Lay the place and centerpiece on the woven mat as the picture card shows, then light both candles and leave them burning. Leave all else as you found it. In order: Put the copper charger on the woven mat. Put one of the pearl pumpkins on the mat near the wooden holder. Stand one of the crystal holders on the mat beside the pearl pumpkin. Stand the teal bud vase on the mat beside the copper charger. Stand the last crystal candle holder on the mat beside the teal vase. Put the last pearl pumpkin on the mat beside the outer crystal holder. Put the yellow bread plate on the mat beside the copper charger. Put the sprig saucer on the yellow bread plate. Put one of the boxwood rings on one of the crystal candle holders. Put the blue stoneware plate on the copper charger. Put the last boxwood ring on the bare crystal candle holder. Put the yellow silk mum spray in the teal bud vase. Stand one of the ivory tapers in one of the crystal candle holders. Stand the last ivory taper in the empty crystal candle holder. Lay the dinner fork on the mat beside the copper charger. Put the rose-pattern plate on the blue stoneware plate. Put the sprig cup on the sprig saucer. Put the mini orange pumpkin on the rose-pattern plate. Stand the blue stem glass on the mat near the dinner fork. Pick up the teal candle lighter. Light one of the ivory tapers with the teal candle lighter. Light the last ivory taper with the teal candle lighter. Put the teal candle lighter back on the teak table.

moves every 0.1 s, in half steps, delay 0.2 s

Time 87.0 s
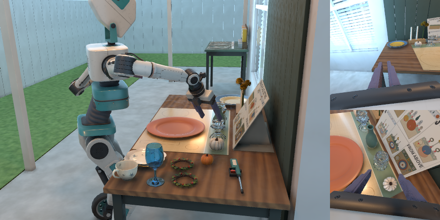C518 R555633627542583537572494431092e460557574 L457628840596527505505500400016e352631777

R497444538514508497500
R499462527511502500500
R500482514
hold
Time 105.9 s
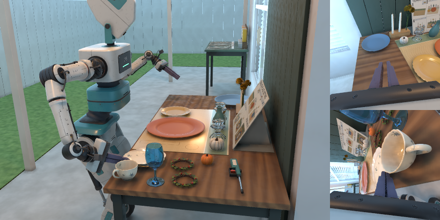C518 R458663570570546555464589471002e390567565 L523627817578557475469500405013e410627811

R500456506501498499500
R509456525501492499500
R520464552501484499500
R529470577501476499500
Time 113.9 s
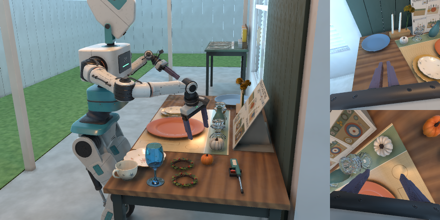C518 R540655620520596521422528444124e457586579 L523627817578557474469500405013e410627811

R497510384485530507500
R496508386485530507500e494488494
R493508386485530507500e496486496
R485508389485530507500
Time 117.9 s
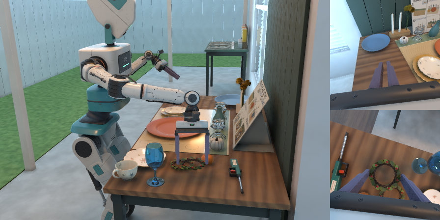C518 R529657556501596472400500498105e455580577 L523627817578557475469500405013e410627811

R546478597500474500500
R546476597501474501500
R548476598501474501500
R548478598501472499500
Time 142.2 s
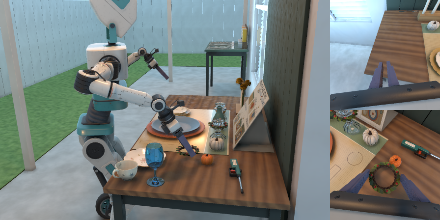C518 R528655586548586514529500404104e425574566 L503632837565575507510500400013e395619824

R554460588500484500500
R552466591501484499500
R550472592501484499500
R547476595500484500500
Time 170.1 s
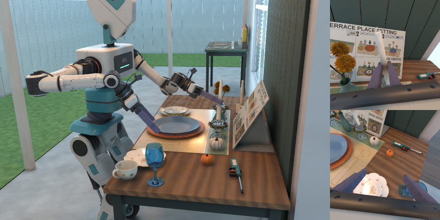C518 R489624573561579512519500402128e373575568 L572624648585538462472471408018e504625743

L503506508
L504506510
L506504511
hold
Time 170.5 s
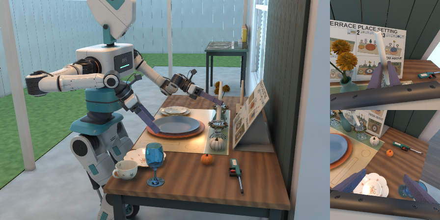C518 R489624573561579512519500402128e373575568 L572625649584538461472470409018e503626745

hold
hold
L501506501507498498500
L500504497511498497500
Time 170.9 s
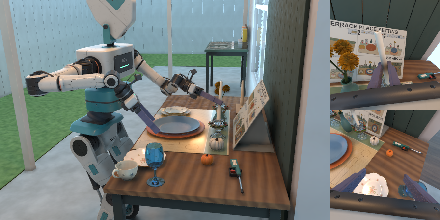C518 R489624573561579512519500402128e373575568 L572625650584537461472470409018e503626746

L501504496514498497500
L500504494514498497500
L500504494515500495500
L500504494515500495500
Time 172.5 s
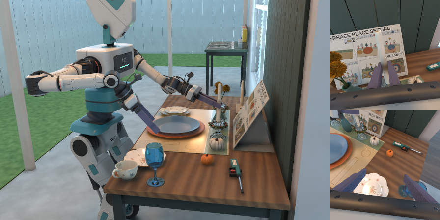C518 R489624573561579512519500402128e373575568 L570627644588538473471499404018e505622734

L503528500
hold
hold
L501512501501500501500
L501502501500500500525
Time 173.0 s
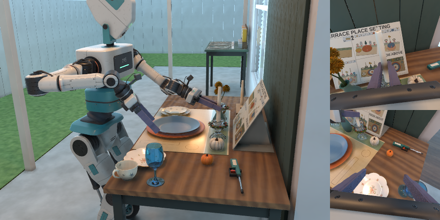C518 R489624573561579512519500402128e373575568 L570629643589538473471499404018e504623735

L501500501
hold
hold
hold
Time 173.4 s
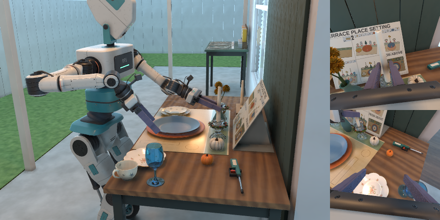C518 R489624573560579512519500402128e373575568 L570630644589538473471499404043e504623735

hold
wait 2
L482492505
L465486514501500501500
L464486529503496503500
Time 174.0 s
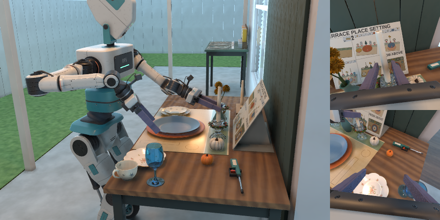C518 R489624573561579512519500402128e373575568 L569629644589538473471499404043e504623735

L473490546501494501507
L488498571500490500500
L501506592500488500500
L507508603501486499500
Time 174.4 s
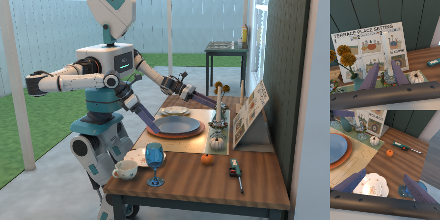C518 R489624573561579512519500402128e373575568 L563627654589539477475500403043e504625741

L510508606500484497500
L512510606500484497500
L515512606501486499500
L522512604501488499500
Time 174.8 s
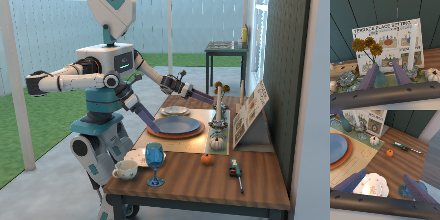C518 R489624573561579512519500402128e373575568 L564628677592537486485500401050e503627758

L526512603500488497500
L532514603499488499500
L538514600501488499500
L540514597501490499500
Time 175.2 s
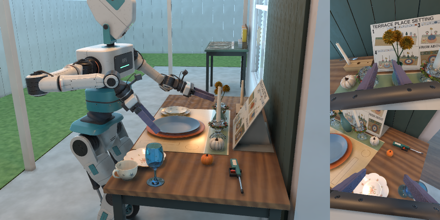C518 R489624573561579512519500402128e373575568 L570631700593536494493500400050e500625777

L543516594500492497500
L545516595500492497500
L545516595500490497500
L546516594501490499500
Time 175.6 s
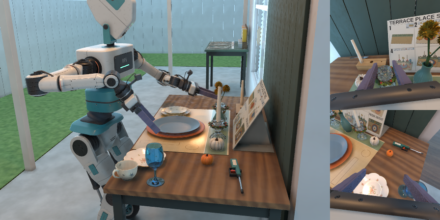C518 R489624573561579512519500402128e373575568 L579634721594534500500500400050e495619793

L546518594500492500500
L549516594499492499500
L550518589500492497500
L560518582500494497500
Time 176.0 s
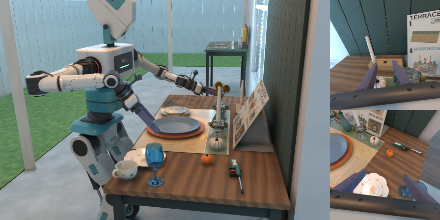C518 R489624573561579512519500402128e373575568 L589638742594533506507500400050e490612804

L570520569500496497500
L579520545500498497500
L583518521500500497500
L565514501500502497500
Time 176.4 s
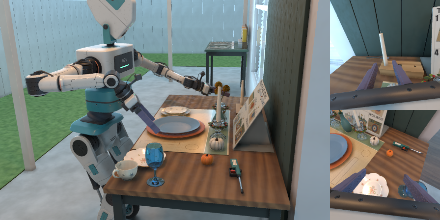C518 R489624573561579512519500402128e373575568 L604642757595531509510500400050e490610806

L542508493
L521504492501502499500
hold
hold
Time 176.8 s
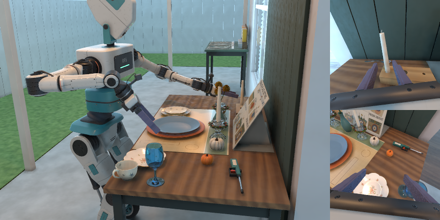C518 R489624573561579512519500402128e373575568 L614645757595530508509500400050e494613800

hold
L499500499
hold
hold
L499500499
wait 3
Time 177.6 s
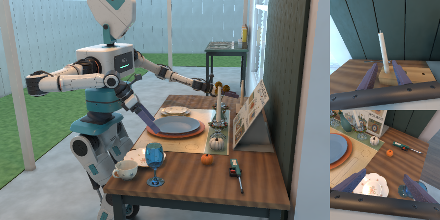C518 R489624573561579512519500402128e373575568 L614645757595530508508500400050e494613800

L516504501
L531510502
L541514503
L543514505
L533510503
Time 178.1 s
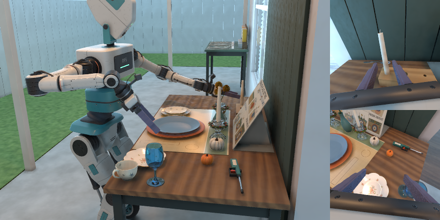C518 R489624573561579512519500402128e373575568 L619646757595530508509500400050e496614796

L521506501500500500460
L513504501500500500460
L506500500500500500460
L501500501
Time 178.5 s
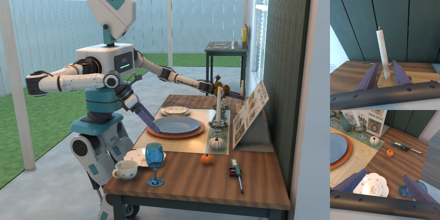C518 R489624573561579512519500402128e373575568 L625648758595530508509500400050e499615792

L501500501500500500460
L500500500500500500475
hold
hold
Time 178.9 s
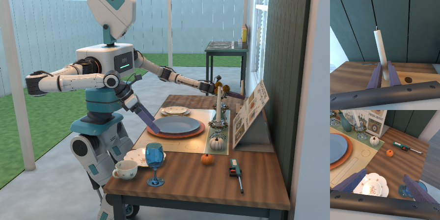C518 R489624573561579512519500402128e373575568 L626648758595530508508500400018e499615792

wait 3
L500500503
hold
hold
L501480501
L501456501
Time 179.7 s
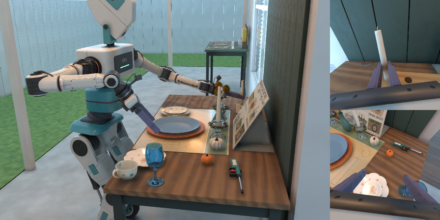C518 R489624573561579512519500402128e373575568 L626648758595530508508500400018e499615792

L499440501
L494440497499504501500
L481444491496514502500
L464452480490522502500
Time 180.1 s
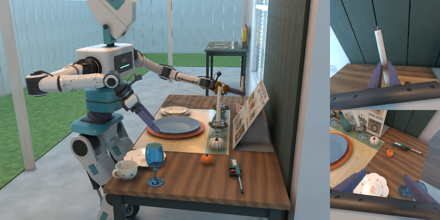C518 R489624573561579512519500402128e373575568 L625639758595530508508500400018e500610796

L448460464487530502500
L438464452486534503500
L435472446487532505500
L441480446487526505500
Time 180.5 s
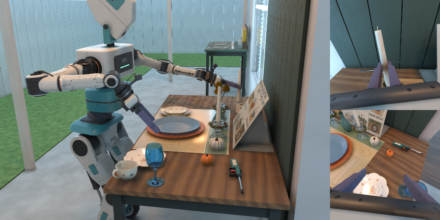C518 R489624573561579512519500402128e373575568 L617629752594531489490493401018e493601808

L454488456492520503500
L464492465493516502500
L457490459492520503500
L444486443489524503500
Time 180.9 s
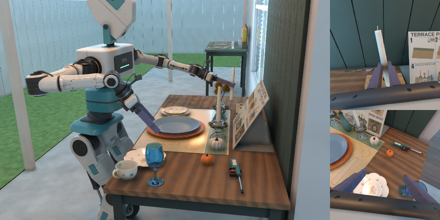C518 R489624573561579512519500402128e373575568 L605625742590532470473485405018e489595814

L435486429486526503500
L436488425486528503500
L450490439489524503500
L468494458492516503500
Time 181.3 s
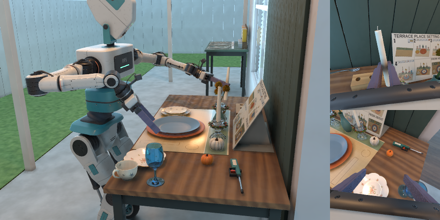C518 R489624573561579512519500402128e373575568 L592622729582530451457476413018e486592816

L485496478
hold
hold
hold
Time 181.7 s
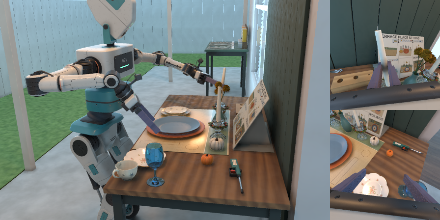C518 R489624573561579512519500402128e373575568 L587620721576529442449471419018e486591816

hold
L500512500
L500522500
L501520499
L501514501
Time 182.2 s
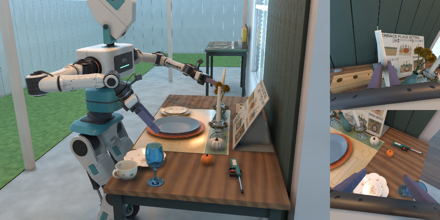C518 R489624573561579512519500402128e373575568 L587623721576529442449471419018e486593816

L503508506
L506504508
L506504511
L507504513
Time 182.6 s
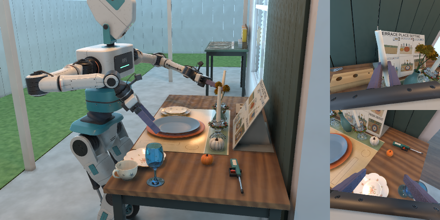C518 R489624573561579512519500402128e373575568 L587625721576528441449470419018e486594816

hold
hold
hold
L499508504
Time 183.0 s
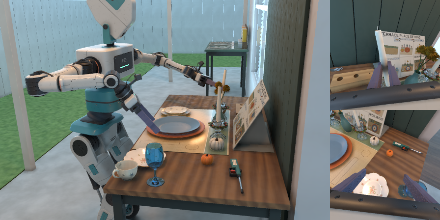C518 R489624573561579512519500402128e373575568 L588624722576528441449469420018e486593816

L496508507
hold
L499508504
hold
hold
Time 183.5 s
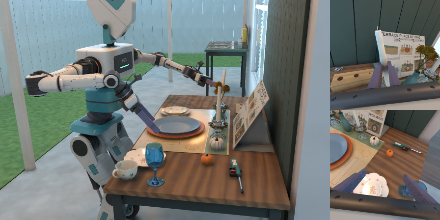C518 R489624573561579512519500402128e373575568 L587624723576528441449469420018e485593817

L503508503
L506508500
L508508500
L510508498
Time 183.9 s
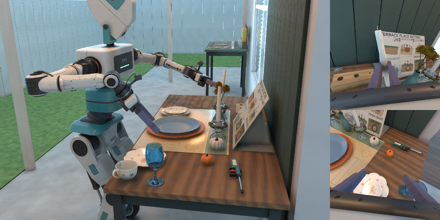C518 R489624573561579512519500402128e373575568 L588624722576528441449470420018e486593816

hold
hold
hold
L501506501507500496500
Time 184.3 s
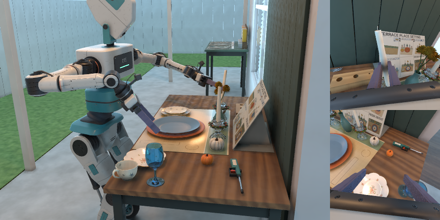C518 R489624573561579512519500402128e373575568 L588624722576528441449469420018e487593816

L500506497511500494500
L498506496513498493500
L498506496513498493500
L498506496513498493500
L498506496513498493500
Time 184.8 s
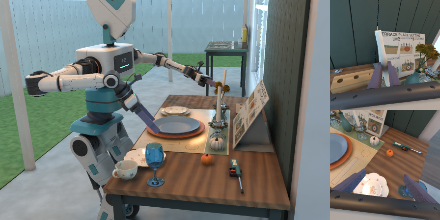C518 R489624573561579512519500402128e373575568 L587624720577529443448475418018e487594815

L497506494514500491500
L498508493514500491500
L498508493514498491500
L497510492514498491500
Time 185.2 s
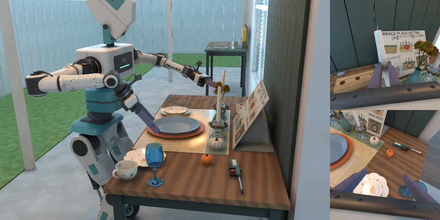C518 R489624573561579512519500402128e373575568 L586624719578529445447485417018e488594815

L497512492515500493500
L497512492514500494500
L498518493511500494500
L500524494
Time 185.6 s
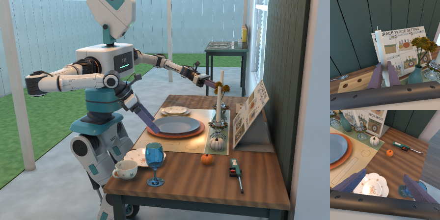C518 R489624573561579512519500402128e373575568 L585624717580530448447495416018e489596814

L503536497506498500500
L503546500
L503558503
L503566503
